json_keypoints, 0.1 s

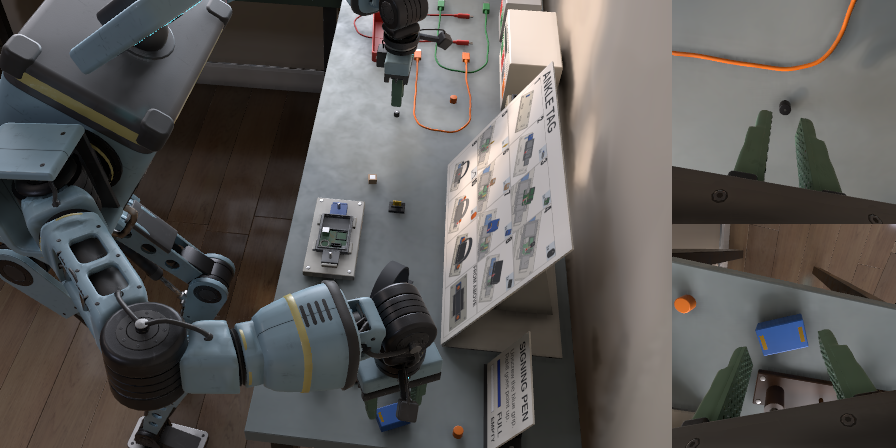R 585 -368 57, 0 1 -100, -88 -48 0, 58. L 490 332 52, 0 0 -100, 1 -100 0, 22. Base. Camera 616 -924 1054, -13 66 -74, 98 20 0
{"right": {"points": [585.1, -368.4, 176.7, 619.3, -349.1, 56.8, 551.1, -386.5, 56.5]}, "left": {"points": [489.6, 331.3, 172.4, 490.0, 310.6, 52.4, 489.8, 352.4, 52.5]}, "base": [0.0, 0.0, 0.000]}

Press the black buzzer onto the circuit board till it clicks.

{"right": {"points": [585.0, -368.5, 176.6, 619.1, -349.2, 56.8, 551.0, -386.6, 56.5]}, "left": {"points": [489.7, 331.4, 172.8, 490.2, 310.6, 52.7, 489.9, 353.0, 52.8]}}
